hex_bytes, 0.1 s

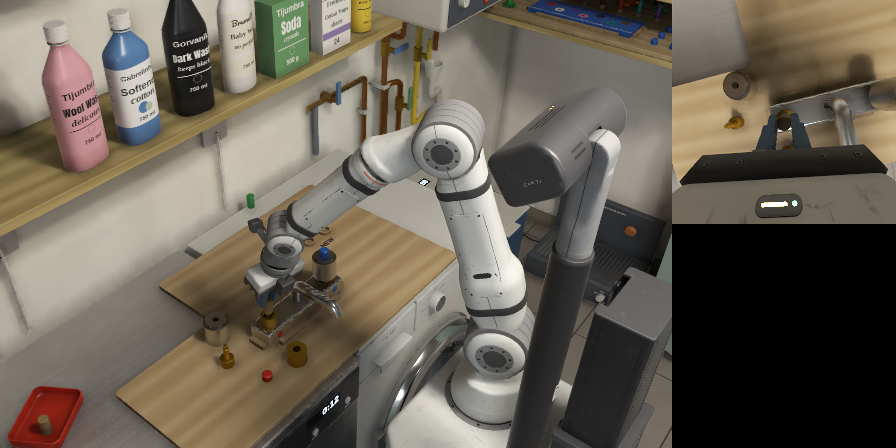R -143 1025 1098, -23 94 25, 75 1 66, 19. Base. Camera 1147, 0 61 80, 100 0 0

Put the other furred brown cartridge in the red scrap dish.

83B7567EC82A7FE787FFF800800800
